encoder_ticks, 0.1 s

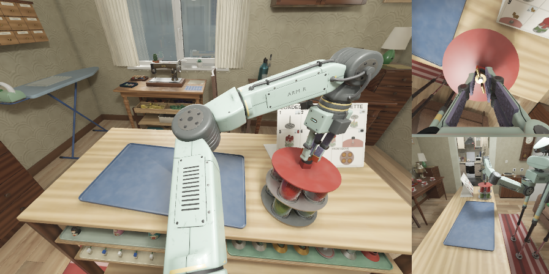R joints -14 108 70 90 -109 -110 77, 641 -277 245, 0 1 -100, 35 -94 -1, 20. Torso joints 617. Base. Camera 244 7 565, 82 6 -57, 7 -100 0
1889,3282,2843,3067,804,801,2927,20,617,0,0,2048

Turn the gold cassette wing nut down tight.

1882,3297,2856,3067,789,821,2996,0,618,0,0,2048
